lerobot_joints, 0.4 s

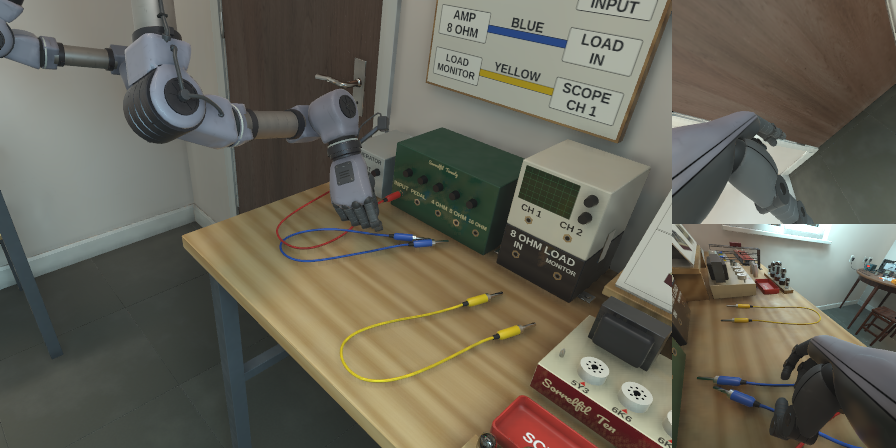R joints -26 33 104 -3 -90 158, 260 -560 48, 39 -20 -90, -70 -69 -14, 13, tips 15 27 108, 23 66 109, 5 44 74, -11 40 66, -27 37 60. L joints -43 5 120 157 49 -166, 194 245 -25, -12 32 -94, -99 -11 9, 96, tips 15 12 123, 26 -105 124, 5 -106 125, -16 -106 122, -40 -102 103. Torso joints 598. Base. Camera -325 -1095 542, 56 63 -54, 76 -65 3
{"right_j1.pos": -26.1, "right_j2.pos": 33.4, "right_j3.pos": 104.3, "right_j4.pos": -3.4, "right_j5.pos": -89.7, "right_j6.pos": 157.8, "right_grip.pos": 13, "right_thumb_x.pos": 15.4, "right_thumb_y.pos": 26.9, "right_thumb_z.pos": 108.2, "right_index_x.pos": 22.6, "right_index_y.pos": 65.9, "right_index_z.pos": 109.4, "right_middle_x.pos": 5.0, "right_middle_y.pos": 43.8, "right_middle_z.pos": 74.1, "right_ring_x.pos": -11.3, "right_ring_y.pos": 39.7, "right_ring_z.pos": 66.5, "right_little_x.pos": -27.0, "right_little_y.pos": 37.2, "right_little_z.pos": 59.5, "left_j1.pos": -43.1, "left_j2.pos": 4.9, "left_j3.pos": 120.2, "left_j4.pos": 156.9, "left_j5.pos": 49.1, "left_j6.pos": -165.9, "left_grip.pos": 100, "left_thumb_x.pos": 15.0, "left_thumb_y.pos": 12.0, "left_thumb_z.pos": 123.1, "left_index_x.pos": 25.9, "left_index_y.pos": -105.4, "left_index_z.pos": 124.4, "left_middle_x.pos": 5.0, "left_middle_y.pos": -106.2, "left_middle_z.pos": 125.3, "left_ring_x.pos": -16.1, "left_ring_y.pos": -106.3, "left_ring_z.pos": 121.7, "left_little_x.pos": -39.7, "left_little_y.pos": -102.0, "left_little_z.pos": 103.2, "t1.pos": 597.5, "forward.pos": 0.0, "left.pos": 0.0, "turn_left.pos": 0.0}

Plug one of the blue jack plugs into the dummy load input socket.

{"right_j1.pos": -11.4, "right_j2.pos": 28.2, "right_j3.pos": 87.9, "right_j4.pos": -5.8, "right_j5.pos": -90.9, "right_j6.pos": 158.1, "right_grip.pos": 14, "right_thumb_x.pos": 15.5, "right_thumb_y.pos": 26.1, "right_thumb_z.pos": 108.3, "right_index_x.pos": 22.5, "right_index_y.pos": 66.7, "right_index_z.pos": 109.7, "right_middle_x.pos": 5.0, "right_middle_y.pos": 43.7, "right_middle_z.pos": 73.7, "right_ring_x.pos": -11.6, "right_ring_y.pos": 39.9, "right_ring_z.pos": 65.8, "right_little_x.pos": -27.5, "right_little_y.pos": 37.1, "right_little_z.pos": 59.6, "left_j1.pos": -43.3, "left_j2.pos": 4.9, "left_j3.pos": 120.2, "left_j4.pos": 156.9, "left_j5.pos": 49.0, "left_j6.pos": -165.8, "left_grip.pos": 100, "left_thumb_x.pos": 15.0, "left_thumb_y.pos": 12.0, "left_thumb_z.pos": 123.1, "left_index_x.pos": 25.9, "left_index_y.pos": -105.4, "left_index_z.pos": 124.4, "left_middle_x.pos": 5.0, "left_middle_y.pos": -106.2, "left_middle_z.pos": 125.3, "left_ring_x.pos": -16.1, "left_ring_y.pos": -106.3, "left_ring_z.pos": 121.7, "left_little_x.pos": -39.7, "left_little_y.pos": -102.0, "left_little_z.pos": 103.2, "t1.pos": 597.5, "forward.pos": 0.0, "left.pos": 0.0, "turn_left.pos": 0.0}
